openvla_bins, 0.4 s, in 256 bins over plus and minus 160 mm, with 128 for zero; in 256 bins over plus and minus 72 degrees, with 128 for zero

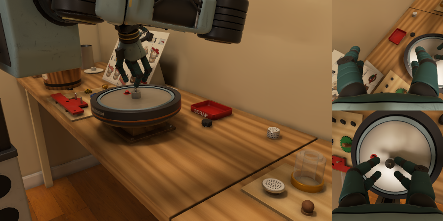R -98 -102 920, 5 77 64, 75 39 -53, 28, tips 19 -23 131, 19 22 131, -19 23 131, -19 -23 131. L -90 -291 1062, 79 60 16, -25 55 -80, 112, tips 19 66 131, 19 -66 131, -19 -66 131, -19 66 131. Base. Camera 1202, -2 -93 -36

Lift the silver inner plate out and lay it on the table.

128 141 134 113 128 130 32 128 133 128 128 122 128 128 123 128 128 133 128 128 128 128 128 128 128 255 128 128 128 128 128 128 128 128 128 128 128 128 128 128 128
